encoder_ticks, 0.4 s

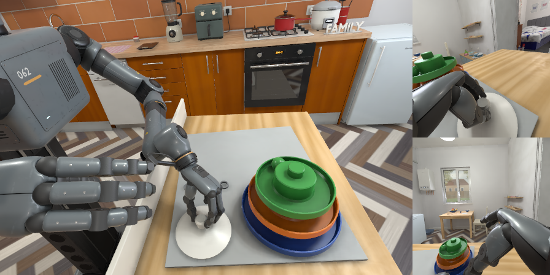R joints 140 19 123 133 -62 -98 -88, 427 -356 348, 54 54 -64, 84 -37 40, 96, tips 17 -13 122, 29 106 123, 6 107 125, -18 107 121. L joints 45 14 -72 90 17 -44 76, 505 -229 59, -9 -47 -88, -91 40 -12, 23, tips 17 -22 123, 25 -62 124, 6 -61 124, -13 -40 64. Torso joints 683. Camera 565 -531 531, -7 81 -59, 99 1 -10
3639,2270,3452,3557,1348,933,1045,96,17,-13,122,29,106,123,6,107,125,-18,107,121,2566,2211,1230,3067,2237,1549,2918,23,17,-22,123,25,-62,124,6,-61,124,-13,-40,64,683

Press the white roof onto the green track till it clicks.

3639,2269,3452,3557,1348,933,1045,96,17,-13,122,29,106,124,6,107,125,-18,107,121,2577,2217,1239,3087,2252,1529,2915,8,22,-65,105,23,-40,115,6,-39,113,-13,-40,59,684
